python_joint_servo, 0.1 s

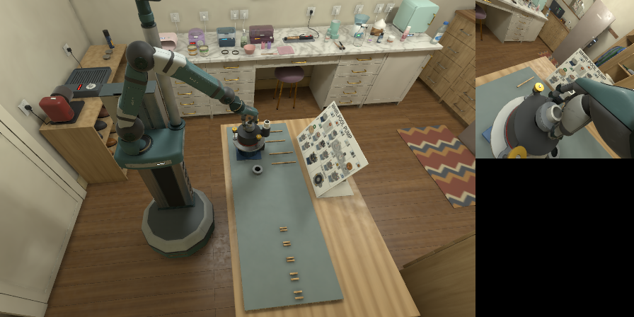R joints -97 19 113 11 0, -21 541 1095, 0 0 -100, -12 99 0, 23, tips -3 19 124, 34 70 125, 6 45 69. Torso joints 720. Base. Camera 852 393 1921, -62 6 -78, 11 99 0
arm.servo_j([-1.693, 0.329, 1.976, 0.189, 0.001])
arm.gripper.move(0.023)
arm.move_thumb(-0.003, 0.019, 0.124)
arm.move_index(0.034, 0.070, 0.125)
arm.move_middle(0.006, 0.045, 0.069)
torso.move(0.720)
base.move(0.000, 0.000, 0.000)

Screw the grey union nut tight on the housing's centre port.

arm.servo_j([-1.692, 0.329, 1.975, 0.190, 0.000])
arm.gripper.move(0.012)
arm.move_thumb(0.012, 0.029, 0.123)
arm.move_index(0.024, 0.062, 0.122)
